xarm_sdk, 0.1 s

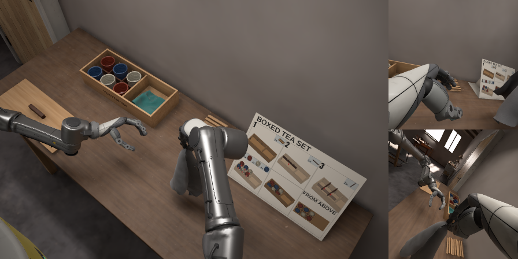R 637 -147 363, 3 21 -98, 16 96 21, 0, tips 18 47 133, 26 58 136, 6 57 134, -11 53 131. L 612 95 177, 21 -81 -55, -98 -15 -15, 55, tips 13 -15 134, 25 -86 136, 6 -86 136, -11 -87 131. Base. Camera 224 -554 1300, 41 38 -83, 66 -75 -2
right.set_servo_cartesian([637.1, -147.2, 363.0, 167.8, 0.0, 170.7])
right.set_gripper_position(0)
right.move_thumb(18.0, 46.8, 132.9)
right.move_index(26.0, 57.9, 135.6)
right.move_middle(5.8, 57.0, 134.1)
right.move_ring(-11.4, 53.1, 131.2)
left.set_servo_cartesian([612.3, 95.4, 177.4, -164.8, -55.1, -93.7])
left.set_gripper_position(449)
left.move_thumb(12.8, -15.4, 134.2)
left.move_index(24.9, -86.3, 135.6)
left.move_middle(6.5, -86.5, 135.6)
left.move_ring(-11.2, -87.0, 131.3)
base.move(0.0, 0.0, 0.0)

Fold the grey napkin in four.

right.set_servo_cartesian([637.0, -147.2, 363.0, 167.8, 0.0, 170.7])
right.set_gripper_position(5)
right.move_thumb(18.9, 57.3, 129.3)
right.move_index(23.6, 48.8, 131.9)
right.move_middle(5.8, 55.2, 133.2)
left.set_servo_cartesian([612.2, 95.5, 177.5, -164.8, -55.1, -93.7])
left.set_gripper_position(450)
left.move_thumb(12.4, -15.3, 134.2)
left.move_index(24.8, -86.5, 135.6)
left.move_ring(-11.1, -87.1, 131.3)
base.move(-0.2, -0.1, 0.0)
